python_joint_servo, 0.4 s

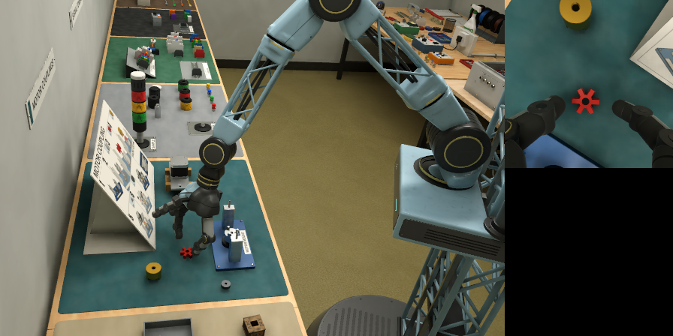R joints -8 46 13 111 17 11 32, 689 260 48, 16 26 -95, 84 -54 -1, 56, tips 0 -40 176, 30 124 157, 0 39 178, -30 124 157. Torso joints 535. Camera 350 1156 930, 17 -82 -55, -96 -27 10
arm.servo_j([-0.135, 0.804, 0.220, 1.929, 0.290, 0.195, 0.564])
arm.gripper.move(0.056)
arm.move_thumb(0.000, -0.040, 0.176)
arm.move_index(0.030, 0.124, 0.157)
arm.move_middle(0.000, 0.039, 0.178)
arm.move_ring(-0.030, 0.124, 0.157)
torso.move(0.535)

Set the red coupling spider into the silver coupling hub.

arm.servo_j([-0.142, 0.815, 0.220, 1.929, 0.292, 0.183, 0.566])
arm.gripper.move(0.046)
arm.move_thumb(0.000, -0.038, 0.177)
arm.move_index(0.030, 0.125, 0.157)
arm.move_middle(0.000, 0.037, 0.179)
arm.move_ring(-0.030, 0.125, 0.157)
